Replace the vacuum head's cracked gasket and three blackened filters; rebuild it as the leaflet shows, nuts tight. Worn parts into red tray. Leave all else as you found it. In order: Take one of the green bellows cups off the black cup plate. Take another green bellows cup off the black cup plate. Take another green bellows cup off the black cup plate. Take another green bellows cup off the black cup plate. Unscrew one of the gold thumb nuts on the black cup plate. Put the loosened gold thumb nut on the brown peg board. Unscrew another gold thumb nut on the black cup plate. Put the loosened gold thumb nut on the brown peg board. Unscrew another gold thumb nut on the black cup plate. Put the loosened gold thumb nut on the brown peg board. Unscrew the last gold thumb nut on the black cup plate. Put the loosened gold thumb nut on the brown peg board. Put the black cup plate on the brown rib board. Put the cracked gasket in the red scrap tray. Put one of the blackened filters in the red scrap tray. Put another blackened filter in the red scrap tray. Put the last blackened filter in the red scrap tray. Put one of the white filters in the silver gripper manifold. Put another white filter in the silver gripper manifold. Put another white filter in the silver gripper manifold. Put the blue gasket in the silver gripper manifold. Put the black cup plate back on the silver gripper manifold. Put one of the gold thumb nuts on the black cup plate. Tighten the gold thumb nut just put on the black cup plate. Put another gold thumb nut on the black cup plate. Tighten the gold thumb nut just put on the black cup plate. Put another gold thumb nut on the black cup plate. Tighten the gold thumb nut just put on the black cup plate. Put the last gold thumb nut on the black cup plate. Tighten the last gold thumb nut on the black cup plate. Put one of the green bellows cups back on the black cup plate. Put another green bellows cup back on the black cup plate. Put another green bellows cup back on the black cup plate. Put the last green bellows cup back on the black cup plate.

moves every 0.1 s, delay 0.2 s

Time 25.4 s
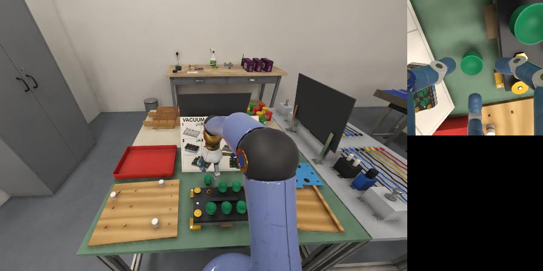C535 R514638371500600501424501436051t500466647i529517647m471517646e529543294 E497536

R541499475499540499500
R533500480499525499500
R524501485499510500500
R513501492
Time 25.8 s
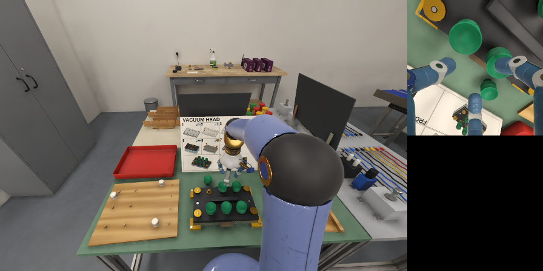C535 R532636360500600501400500492051t500466647i529517647m471517646e533540284 E497536

hold
hold
hold
R500511501
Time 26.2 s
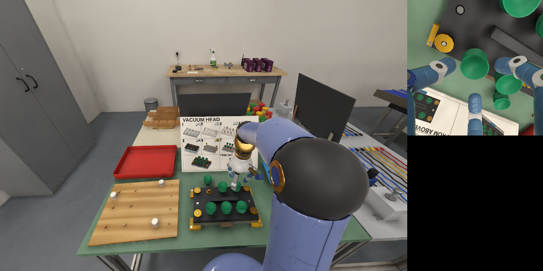C535 R537637357500600500400500496051t500466647i529517647m471517646e534539283 E497536

R500521501
R500523501
R501519500
R501511500
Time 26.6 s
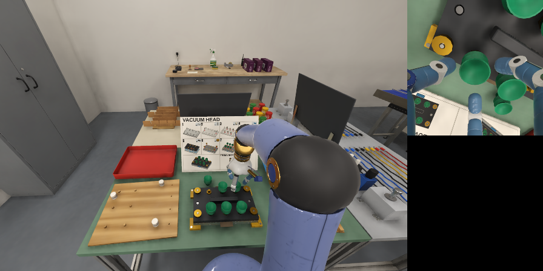C535 R537642357500600500400500496051t500466647i529517647m471517646e534540286 E497536

R500503500
hold
hold
Rt500503500i498498500m502499500
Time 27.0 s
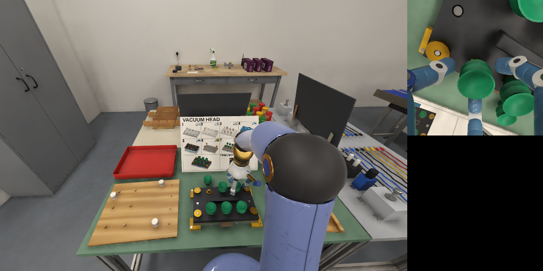C535 R537646357500600500400500496051t500466647i529517647m471517646e534541288 E497536

Rt500506500i496497500m504498500
hold
Rt500506500i496498500m504498500
Rt500506500i496498500m504498500
Rt500506500i496498500m504498500
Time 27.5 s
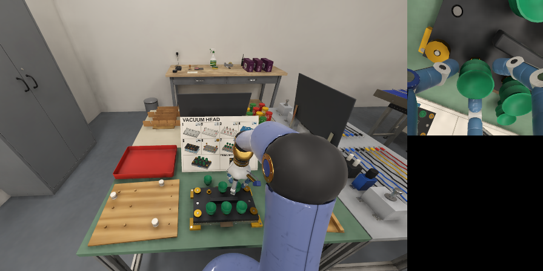C535 R537646357500600500400500496042t500472647i526515647m474515646e534541288 E497536

Rt500500499i496498500m504498500
Ri500500499m504498500
Rt500503499i498499499m500499500
Rt500515495i486492494m512493494
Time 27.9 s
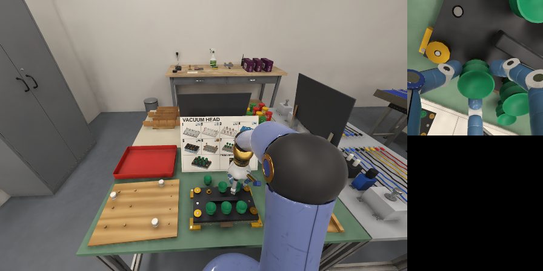C535 R537646357500600500400500496037t500473647i524514647m478513647e534541288 E497536

Rt500524490i474485486m523487486
Rm523487487
hold
R499496500t500524489i473483484m525485485
R499491500t500526486i470482481m528483482
R500483499t500529484i467480478m530482479
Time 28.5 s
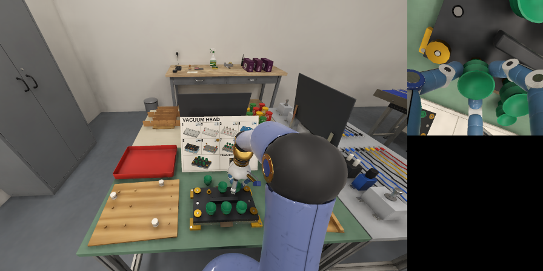C535 R537646357500600500400500496032t500476647i522513646m480512646e534541288 E497536

R500480501500501500500t500526487i470481481m528484482
R500477508500503500500t500520491i476484487m522487488
R500476518500505500500
R499486534500508500500
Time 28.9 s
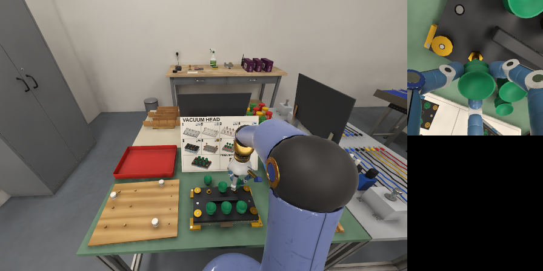C535 R537638358500600500400500498032t500477646i522514646m480512645e534540285 E497536

R498502546500510500500t500523489i473482484m525485485e490516541
R499524540500512500500t500526487i470480480m528483482
R499542524500511500500t500528485i468479477m530482479
R500546511501509500500
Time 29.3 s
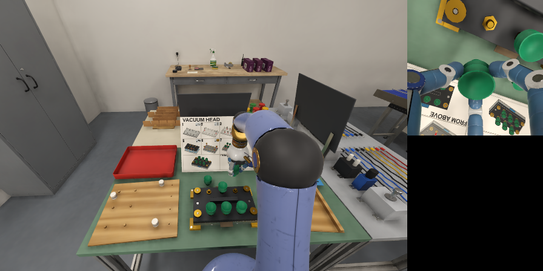C535 R536639374500600499401500512032t500477646i522513646m480512645e531545299 E497536

R500542504501507500500
R500533500i468479478
R500522499
R500511499
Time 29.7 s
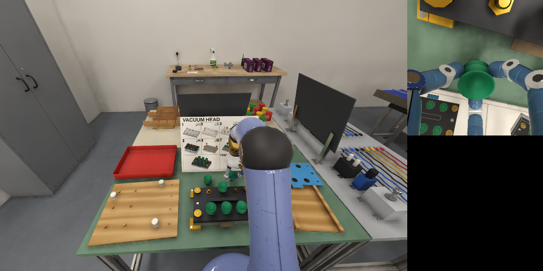C535 R536656377500600499402500522032t500477646i522513646m480512645e530551308 E497536

Rt500526487i471480481m528484482
Rt500520491i477483487m522487488
hold
Rt500516494i482487491m517490492
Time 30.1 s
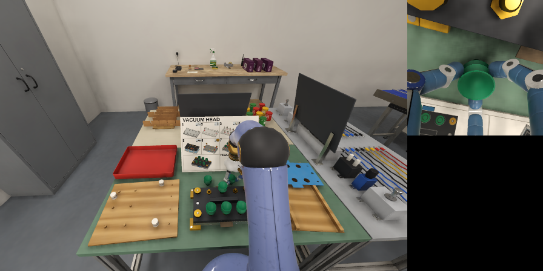C535 R536659377500600500402500522032t500477646i522513646m480512645e529552309 E497536

R500500500500499500500t500506498i493496498m506496498
R500500500500498500500t500500499i500501500m499500500
R500500500500497500500t500499500i501501500m499501500
Rt500499499m499501499
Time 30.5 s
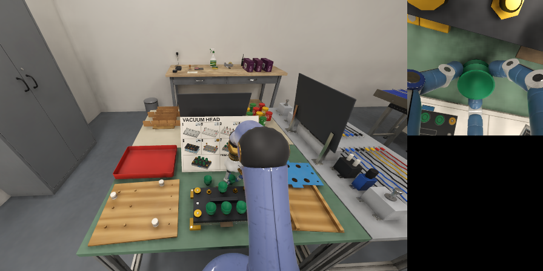C535 R536659377500600500402500521035t500475647i523514647m479512646e530552309 E497536

R500499500500499500500t500498500i502500500m499501500
Rt500494500i505502500m495503500
Rt500491500i507504500m493504501
R501497500t500494500i505503500
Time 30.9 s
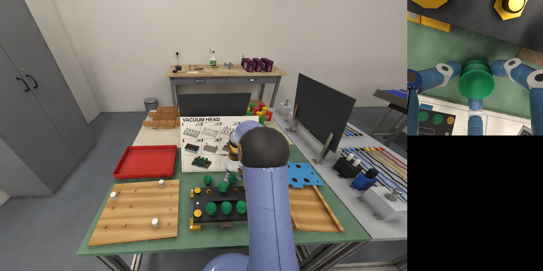C535 R536659377500600500402500518040t500472647i525515647m477514646e530552309 E497536

R501489500i502501500
R500479499
R500465498500498500500
R500455494500496500500
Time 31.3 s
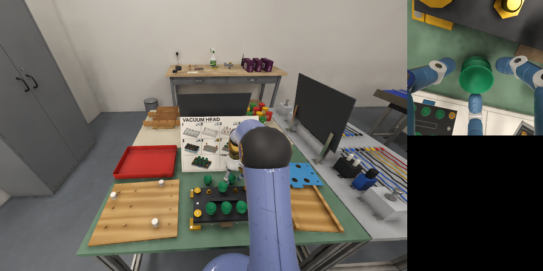C535 R536654377500600500402500518052t500466647i530518647m471517647e530550307 E497536

R501461476500494500500
R502472458500493500500
R502485444499492500500
R502495439499491500500
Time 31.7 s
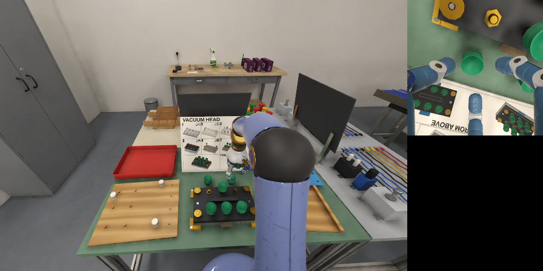C535 R537638367500600501401500510052t500466647i530517647m471517647e533542292 E497536

R502499439499491500500
R502499443498492500500
R502500455498495499500
R501500467
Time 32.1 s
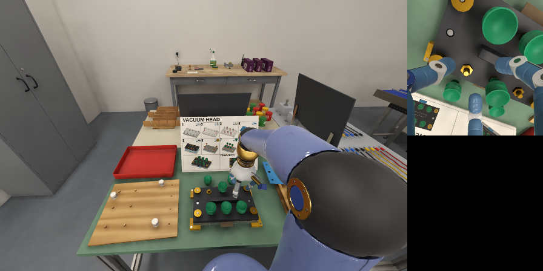C535 R537636342500600501400500498052t500466647i530517647m471517647e537537269 E497536

R500500483
hold
R500501500
hold
